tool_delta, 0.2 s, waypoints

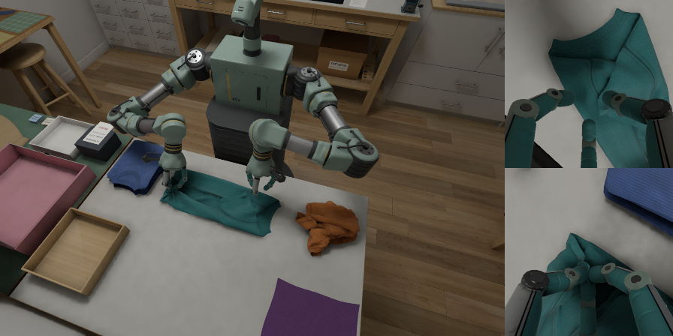R -303 835 516, -15 87 -48, 26 50 83, 2, tips 0 -10 143, 7 3 142, -8 3 142. L 19 787 484, -7 98 -20, -29 -21 -93, 37, tips 0 27 147, 23 -13 147, -23 -13 147. Base. Camera 863, 0 81 59, 100 0 0

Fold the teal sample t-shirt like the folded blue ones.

R500501499500500500498t500504498i492497496m508497496 L500500500500500500499t500499500i500500500m500500500 B500500500
